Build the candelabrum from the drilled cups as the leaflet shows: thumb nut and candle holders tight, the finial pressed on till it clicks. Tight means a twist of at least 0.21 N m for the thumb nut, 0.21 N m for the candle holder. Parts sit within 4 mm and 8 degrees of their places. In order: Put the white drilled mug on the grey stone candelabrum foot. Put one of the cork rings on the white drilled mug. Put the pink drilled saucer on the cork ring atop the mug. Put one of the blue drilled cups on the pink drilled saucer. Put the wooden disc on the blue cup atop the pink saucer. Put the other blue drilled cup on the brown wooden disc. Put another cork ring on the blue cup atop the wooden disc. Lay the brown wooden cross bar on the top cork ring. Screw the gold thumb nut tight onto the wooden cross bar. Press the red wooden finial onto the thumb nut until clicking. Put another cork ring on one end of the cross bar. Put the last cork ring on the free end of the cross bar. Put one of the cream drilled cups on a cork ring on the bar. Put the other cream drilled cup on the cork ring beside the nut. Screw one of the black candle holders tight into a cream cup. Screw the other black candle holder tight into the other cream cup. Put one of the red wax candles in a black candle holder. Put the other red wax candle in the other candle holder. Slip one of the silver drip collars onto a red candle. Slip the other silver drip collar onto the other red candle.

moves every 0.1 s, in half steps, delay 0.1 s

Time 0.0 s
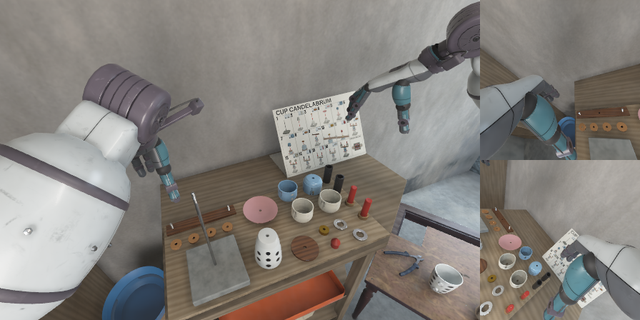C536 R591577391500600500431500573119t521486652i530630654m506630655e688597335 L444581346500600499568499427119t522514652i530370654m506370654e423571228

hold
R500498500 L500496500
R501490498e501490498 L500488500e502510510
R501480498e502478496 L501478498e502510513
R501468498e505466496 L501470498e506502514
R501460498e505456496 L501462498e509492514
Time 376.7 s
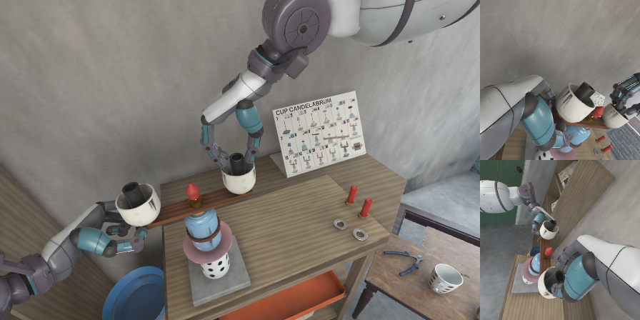C536 R493563342503600499400504502033t521531653i533584654m509585654e629497346 L442591324588537530533500406020t524470634i525416636m509445578e453616190

R499502502495424502500
R498502499495418502500
R498500499495410502500e433562512
R498502499496400500500
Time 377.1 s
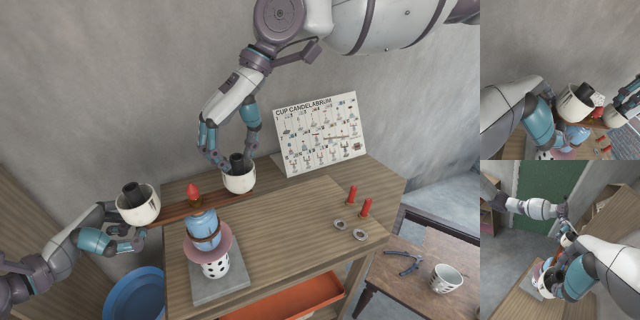C536 R493563342503600498410502457033t521531653i533585654m509585654e624508349 L442591324588537530533500406020t524470634i525416636m509445578e452616190

R498502499496394500500e390540498
R497504496494390499500
R496500498496390500500e374516481
R496500498496390498500
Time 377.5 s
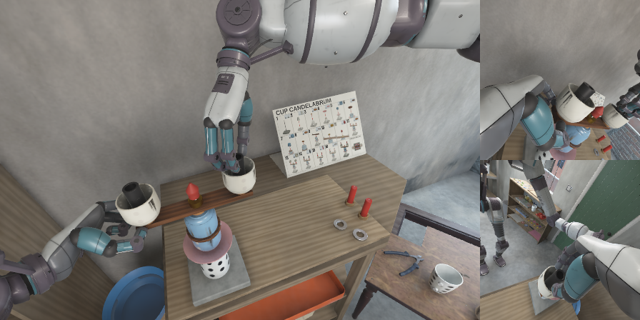C536 R493563342501600497470498405033t521531653i533585654m509585654e600518348 L442591324588537530533500405020t524470634i525416636m509445578e452616190

R497498496497416496500
R498502495498458495500e447498485
hold
R504500502501498498500
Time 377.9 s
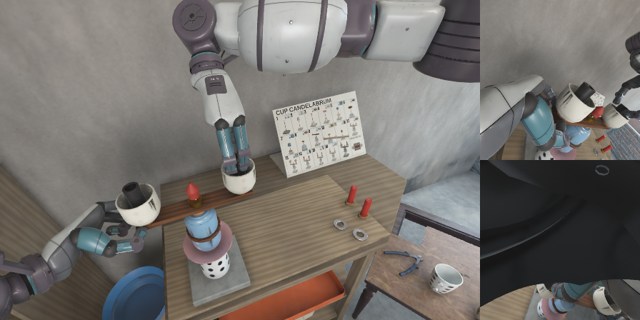C536 R492563342502600496516496401033t521531653i533585654m509585654e588519345 L442591324588537530533500405020t525470634i525416636m509445578e453616190

hold
hold
Ri500501500
R501500498t500503500i500498500m500496500
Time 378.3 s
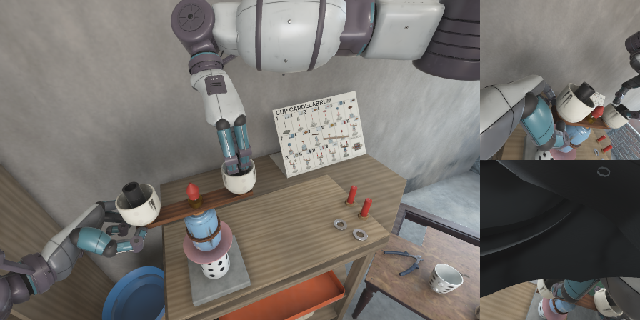C536 R492563342503600497517496402033t521531653i533585654m509585654e587518345 L442591324588537530533500405020t524470634i525416636m509445578e452616190

R503500499500502500500t500504500i500497500m500495500
hold
R502500501500502500500t500503500i500497500m500495500
Rt500503500i500497500m500495500
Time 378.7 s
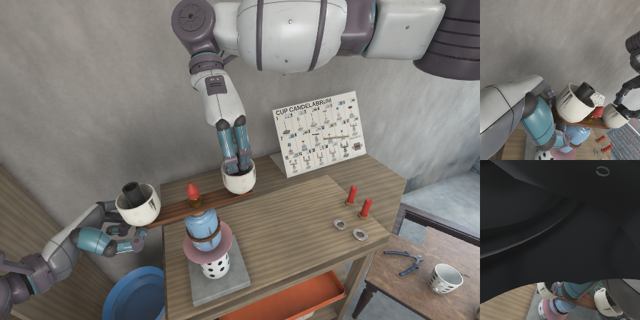C536 R493563342503600497516496401026t521534653i533582654m509580654e588518345 L442591324588537530533500405020t524470634i525416636m509445578e452616190

Rt500498500i500497500m500495500
R500502500500502500500i500497501m500501500
R502502501500508500500t501502500i500501500m500499499
R502502501503532499500t501506499i500500499m500497498
